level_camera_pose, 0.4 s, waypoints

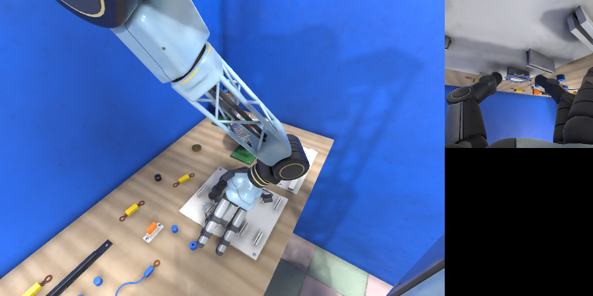R -37 569 386, -65 76 4, -6 -1 -100, 64, tips 0 -45 176, 30 124 158, 0 43 178, -30 124 157. Camera 597, -1 66 75, 100 1 0
R491642346435576504494499400064t500500500i500500500m500500500r500500500

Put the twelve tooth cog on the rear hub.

R491642346435576504493499400044t500512500i500501500m500489500
